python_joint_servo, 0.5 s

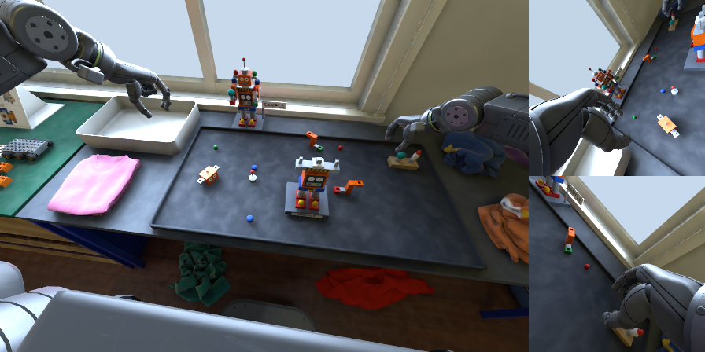R joints 109 56 -122 88 88 -40 23, 615 -311 149, -1 1 -100, 98 21 -1, 37, tips 12 14 104, 20 65 105, 5 64 105, -8 33 55, -18 33 50. L joints 116 76 -100 107 100 -66 1, 499 320 281, 0 0 -100, -87 50 0, 30, tips 13 -18 104, 20 -60 105, 5 -61 105, -9 -34 55, -18 -33 49. Torso joints 609. Base. Camera 128 11 552, 61 9 -79, 14 -99 0
right.servo_j([1.906, 0.972, -2.130, 1.528, 1.545, -0.693, 0.405])
right.gripper.move(0.037)
right.move_thumb(0.012, 0.014, 0.104)
right.move_index(0.020, 0.065, 0.105)
right.move_middle(0.005, 0.064, 0.105)
right.move_ring(-0.008, 0.033, 0.055)
right.move_little(-0.018, 0.033, 0.050)
left.servo_j([2.024, 1.333, -1.743, 1.867, 1.741, -1.147, 0.021])
left.gripper.move(0.030)
left.move_thumb(0.013, -0.018, 0.104)
left.move_index(0.020, -0.060, 0.105)
left.move_middle(0.005, -0.061, 0.105)
left.move_ring(-0.009, -0.034, 0.055)
left.move_little(-0.018, -0.033, 0.049)
torso.move(0.609)
base.move(0.000, 0.000, 0.000)

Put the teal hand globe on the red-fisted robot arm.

right.servo_j([1.539, 0.845, -1.897, 0.931, 1.975, -0.654, -0.329])
left.servo_j([2.025, 1.334, -1.743, 1.868, 1.741, -1.148, 0.021])
left.move_middle(0.005, -0.060, 0.106)
